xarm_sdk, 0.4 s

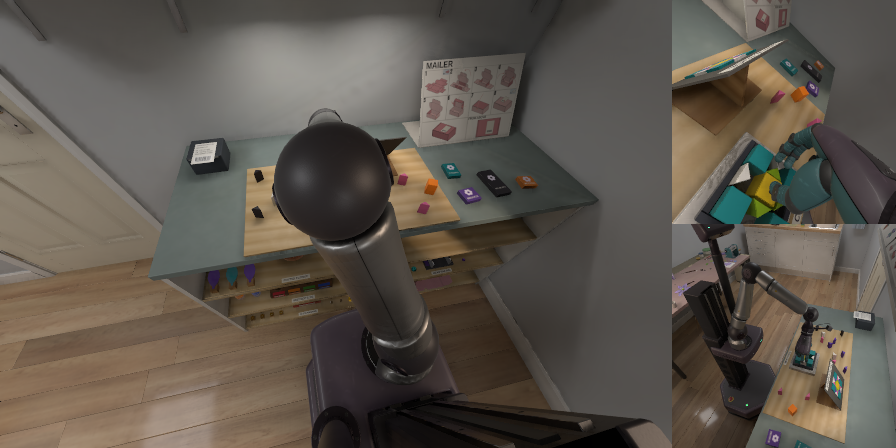R 486 -29 916, -2 8 -100, 3 -100 -8, 25, tips 15 27 124, 24 67 126, 6 67 125, -10 40 64, -22 39 59. Base. Head -12 54. Camera 13 140 1418, 57 -12 -81, -20 -98 0
arm.set_servo_cartesian([486.1, -28.7, 916.2, -175.4, 1.0, 1.7])
arm.set_gripper_position(219)
arm.move_thumb(15.1, 27.1, 124.1)
arm.move_index(24.0, 66.8, 125.6)
arm.move_middle(6.0, 66.9, 125.3)
arm.move_ring(-10.2, 39.6, 64.5)
arm.move_little(-21.9, 39.3, 58.9)
base.move(0.0, 0.0, 0.0)
head.move(-11.7, 54.4)

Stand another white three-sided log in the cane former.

arm.set_servo_cartesian([529.3, 0.7, 925.3, -175.1, -0.6, -7.0])
arm.set_gripper_position(223)
arm.move_thumb(15.0, 26.6, 125.0)
arm.move_index(23.8, 67.2, 125.6)
arm.move_middle(6.0, 66.7, 125.2)
arm.move_ring(-10.2, 40.6, 66.5)
arm.move_little(-21.7, 39.5, 59.1)
base.move(-0.2, 0.1, 0.0)
